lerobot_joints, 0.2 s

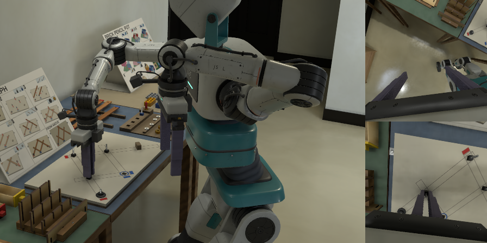R joints 90 22 -105 93 89 -76 104, 458 -75 41, 0 -1 -100, -55 -83 1, 13. L joints 24 120 -2 119 126 -96 24, 282 403 321, 0 0 -100, 0 -100 0, 128. Torso joints 339. Base. Camera 530 1625 942, -20 -90 -39, -98 20 4
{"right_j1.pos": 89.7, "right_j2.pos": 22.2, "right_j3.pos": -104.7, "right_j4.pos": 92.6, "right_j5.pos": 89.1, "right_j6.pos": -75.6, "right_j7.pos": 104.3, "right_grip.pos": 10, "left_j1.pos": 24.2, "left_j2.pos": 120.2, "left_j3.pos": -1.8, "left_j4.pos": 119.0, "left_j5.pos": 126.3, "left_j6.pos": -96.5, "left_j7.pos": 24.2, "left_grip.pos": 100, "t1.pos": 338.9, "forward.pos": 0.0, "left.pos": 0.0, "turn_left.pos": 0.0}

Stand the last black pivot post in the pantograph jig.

{"right_j1.pos": 89.3, "right_j2.pos": 22.1, "right_j3.pos": -104.9, "right_j4.pos": 92.5, "right_j5.pos": 88.6, "right_j6.pos": -75.3, "right_j7.pos": 104.3, "right_grip.pos": 0, "left_j1.pos": 24.2, "left_j2.pos": 120.3, "left_j3.pos": -1.8, "left_j4.pos": 119.0, "left_j5.pos": 126.3, "left_j6.pos": -96.5, "left_j7.pos": 24.2, "left_grip.pos": 100, "t1.pos": 338.9, "forward.pos": -0.1, "left.pos": 0.0, "turn_left.pos": 0.0}
